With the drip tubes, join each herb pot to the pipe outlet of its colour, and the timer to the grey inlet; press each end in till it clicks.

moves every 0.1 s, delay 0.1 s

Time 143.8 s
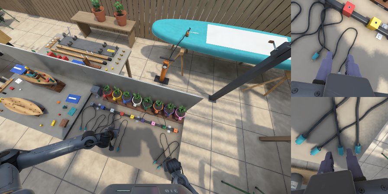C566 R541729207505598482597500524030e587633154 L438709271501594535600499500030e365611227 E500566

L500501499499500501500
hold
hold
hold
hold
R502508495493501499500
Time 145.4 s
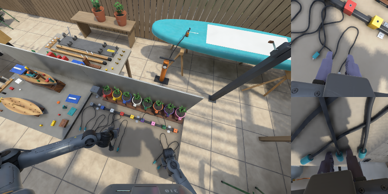C566 R543740202510586451598500519030e570643162 L438709270500594534600500500030e366612228 E500566

hold
hold
hold
hold
hold
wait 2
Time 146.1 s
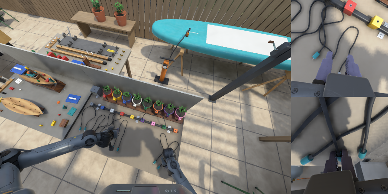C566 R543740202510586451598500519013e570643162 L438709270500594534600500500030e366612228 E500566

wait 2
R498492506506500501500
R495483515512500502500
R491476529518501503500
R487471543524501504500
R484472551526501504500
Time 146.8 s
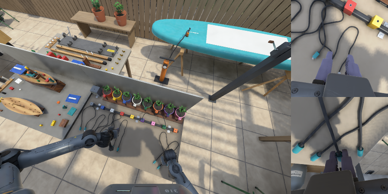C566 R539730214506597475598499518013e580640160 L438709270500594534600500500030e366612228 E500566

R483476554526501504500
R482479556526501505500
R481481557526501505500e528508543
R481485557527501505500e516510542
R482487557527501504500e503510534
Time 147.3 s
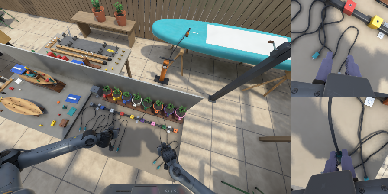C566 R529719245497597525599499516013e597643180 L439709270500594534600500500030e366612228 E500566

R482490558526501504500e493510524
R482493558526501504500e486511518
R482498556527501504500e484511516
R483503551527501504500
R486507542526501504500
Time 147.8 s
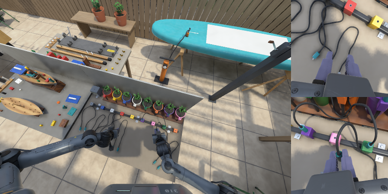C566 R519717276492572569599499513013e589649192 L438710270500594534600500500030e366612228 E500566

R490510531524501504500
R495510519517500503500
R497508509510500502500
R499505503
hold
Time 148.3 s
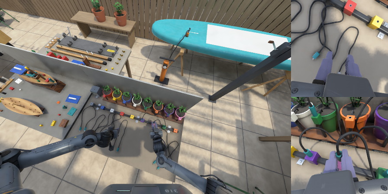C566 R516720286490550586599500512013e582652195 L438710270500594534600500500030e366612228 E500566

hold
R500500500500500500500
hold
R500501500
R500506500
R500511500
R500511500
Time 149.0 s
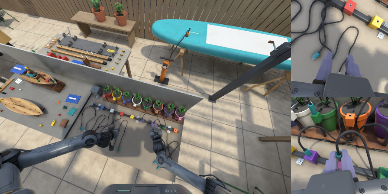C566 R516723286490550586599500512013e581653195 L438710270500594534600500500030e366612228 E500566

R500508500
R500506500
R500506500
R500505500
R500505499
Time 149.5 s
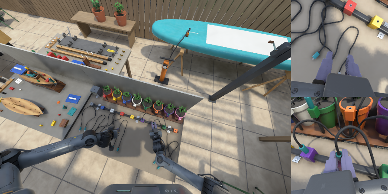C566 R516726286490550586599500512013e579653195 L438710270500594534600500500030e366612228 E500566

R501508498499500500500
R501512496497500499500
R501514495496499499500
R501516493
R501519492495499499500
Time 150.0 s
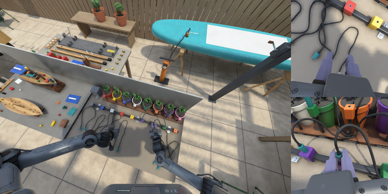C566 R516728286489549587599501512013e578653195 L439710271500594534600500500030e366612228 E500566

R501519490494500499500
R501519491
R501517492
R500510495496499499500
R500503498497499500500
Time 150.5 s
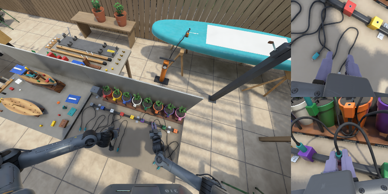C566 R516729286490548587599500512013e577654195 L439710271500594534600500500030e366612228 E500566

R500502499e504500505
R500502499498500500500e503500504
hold
hold
R500502499499500500517
hold
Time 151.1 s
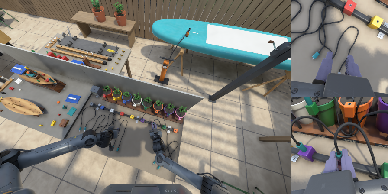C566 R516728286490550586599500512013e578653196 L438709270500594534600500500030e366612228 E500566

hold
hold
hold
R500500500500500500500
R500499499
R501494494498500500500
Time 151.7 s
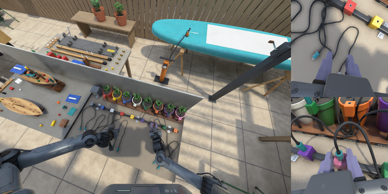C566 R516729286490550586599500512030e578653196 L438709270500594534600500500030e366612228 E500566

R502487488494501500500
R503478479486503500500
R504472472480505501500
R505472467477505501500
R505475462476505501500e507494484
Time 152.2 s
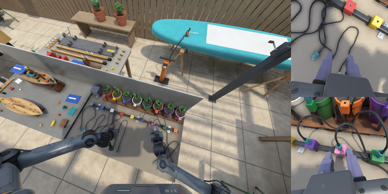C566 R518717273494572569600504505030e586650188 L438709270500594534600500500030e366612228 E500566

R506485457476506501500e501495485
R506495452476506501500e497496484
R506505450476506501500
R506512450476505500500
R506518452476505500500
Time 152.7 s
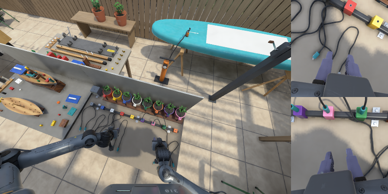C566 R521715247497595531600505493030e586647179 L438709270500594534600500500030e366612228 E500566

R505523455475506501500
R504526460475506501500
R503527467477505500500
R502521478481504500500
R501513488486503501500
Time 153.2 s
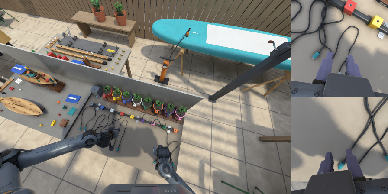C566 R523727228497599488598501482030e571645166 L438709270500594534600500500030e366612228 E500566

R501507495492502501500
hold
hold
hold
hold
